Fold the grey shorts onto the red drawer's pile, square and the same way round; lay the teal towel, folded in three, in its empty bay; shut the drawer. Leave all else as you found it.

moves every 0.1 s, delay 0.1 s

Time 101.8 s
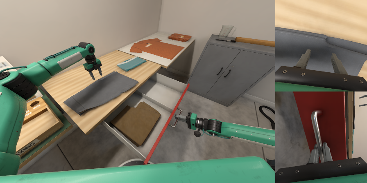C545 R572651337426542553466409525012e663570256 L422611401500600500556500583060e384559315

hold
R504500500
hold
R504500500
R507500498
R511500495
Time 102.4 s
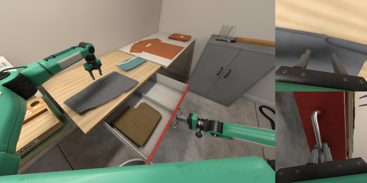C545 R573651336427542553466409525012e663569255 L422611401500600500556500583060e385559315

R513500493
R513500493
R510500496
hold
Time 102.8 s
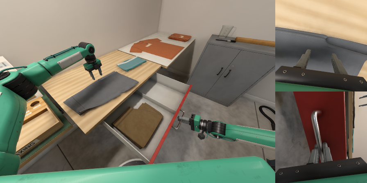C545 R576651334427542553466409525012e664567254 L422611401500600500556500583060e384559315

hold
hold
R507500498
R511500495
R514500493
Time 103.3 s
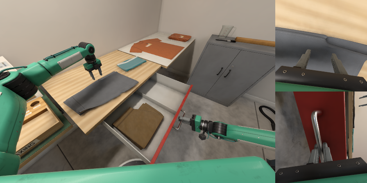C545 R577651333427542553466409525012e664566253 L422611401500600500556500583060e385559315

R513500493
R509500496
R506500499
hold
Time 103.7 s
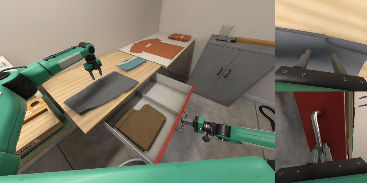C545 R580651331427542553466409525012e664563251 L422611401500600500556500583060e384559316

hold
R508500498
R511500495
R514500493
R514500493
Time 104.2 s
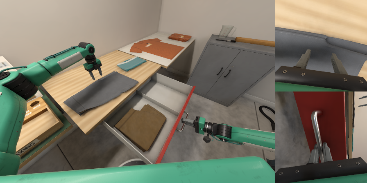C545 R581651330426542553466409525012e665563251 L422611401500600500556500583060e385559315

R515500493
R514500493
hold
hold
